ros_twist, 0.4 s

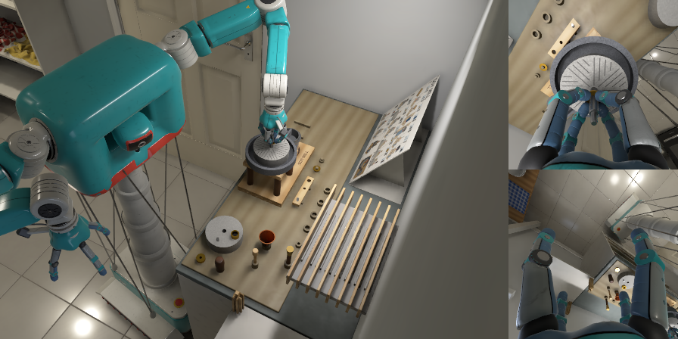R 328 -360 372, 0 0 -100, 0 100 0, 126, tips 0 -73 123, 72 0 123, 0 72 123, -72 0 123. L 379 315 234, 1 0 -100, 18 -98 1, 13, tips 0 13 122, 14 0 123, 0 -14 122, -15 0 123. Base. Camera 952 -543 1279, -39 52 -76, 79 61 1

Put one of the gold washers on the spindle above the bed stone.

right_twist: {linear: {x: 0.000, y: 0.000, z: 0.000}, angular: {x: 0.00, y: 0.00, z: 0.00}}
right_gripper: {position: 0.126}
right_thumb: {thumb_x: 0.000, thumb_y: 0.000, thumb_z: 0.000}
right_index: {index_x: 0.000, index_y: 0.000, index_z: 0.000}
right_middle: {middle_x: 0.000, middle_y: 0.000, middle_z: 0.000}
right_ring: {ring_x: 0.000, ring_y: 0.000, ring_z: 0.000}
left_twist: {linear: {x: 0.001, y: 0.000, z: -0.060}, angular: {x: 0.00, y: 0.00, z: 0.00}}
left_gripper: {position: 0.000}
left_thumb: {thumb_x: 0.000, thumb_y: 0.000, thumb_z: 0.000}
left_index: {index_x: 0.000, index_y: 0.000, index_z: 0.000}
left_middle: {middle_x: 0.000, middle_y: 0.000, middle_z: 0.000}
left_ring: {ring_x: 0.000, ring_y: 0.000, ring_z: 0.000}
cmd_vel: {linear: {x: 0.000, y: 0.000}, angular: {z: 0.000}}
